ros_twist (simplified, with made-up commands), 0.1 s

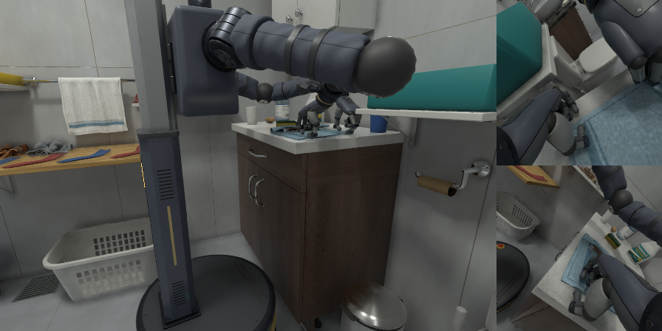R 365 -117 870, 1 11 -99, 2 99 11, 14, tips 18 27 106, 17 67 108, 6 43 74, -10 40 66, -21 39 60. L 534 -122 869, -1 11 -99, 3 99 11, 14, tips 17 -27 107, 17 -67 108, 6 -44 74, -10 -41 66, -21 -39 59. Base. Camera -173 -810 1000, 40 88 -26, 91 -42 -3

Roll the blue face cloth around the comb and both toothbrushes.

right_twist: {linear: {x: -0.003, y: -0.004, z: -0.019}, angular: {x: 0.00, y: 0.00, z: 0.00}}
right_gripper: {position: 0.014}
right_thumb: {thumb_x: 0.000, thumb_y: 0.000, thumb_z: 0.000}
right_index: {index_x: 0.000, index_y: 0.000, index_z: 0.000}
right_middle: {middle_x: 0.000, middle_y: 0.000, middle_z: 0.000}
right_ring: {ring_x: 0.000, ring_y: 0.000, ring_z: 0.000}
right_little: {little_x: 0.000, little_y: 0.000, little_z: 0.000}
left_twist: {linear: {x: -0.003, y: 0.001, z: -0.019}, angular: {x: 0.01, y: -0.04, z: 0.00}}
left_gripper: {position: 0.014}
left_thumb: {thumb_x: 0.000, thumb_y: 0.000, thumb_z: 0.000}
left_index: {index_x: 0.000, index_y: 0.000, index_z: 0.000}
left_middle: {middle_x: 0.000, middle_y: 0.000, middle_z: 0.000}
left_ring: {ring_x: 0.000, ring_y: 0.000, ring_z: 0.000}
left_little: {little_x: 0.000, little_y: 0.000, little_z: 0.000}
cmd_vel: {linear: {x: 0.000, y: 0.000}, angular: {z: 0.00}}
